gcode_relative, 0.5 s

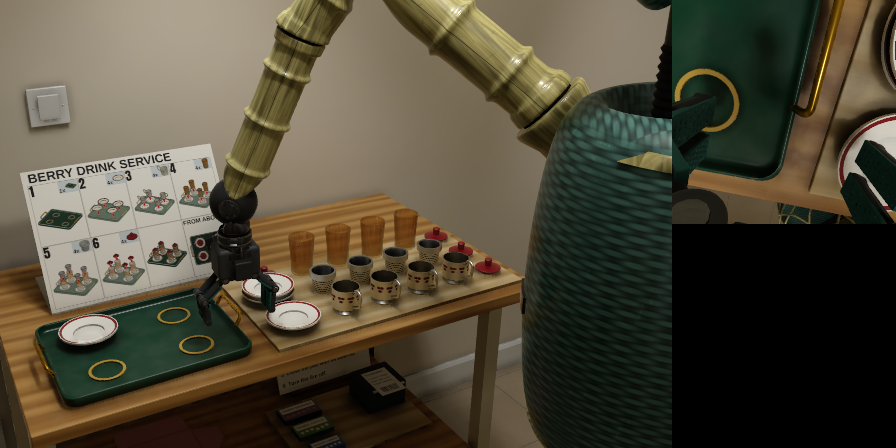R 710 -254 60, 2 0 -100, -80 -59 -2, 112. Base. Camera 269 997 809, 18 -90 -39, -98 -19 0

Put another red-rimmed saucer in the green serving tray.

G91 G1 X-103.5 Y-23.7 Z-2.0 A0.1 B0.2 C10.3 S112.0
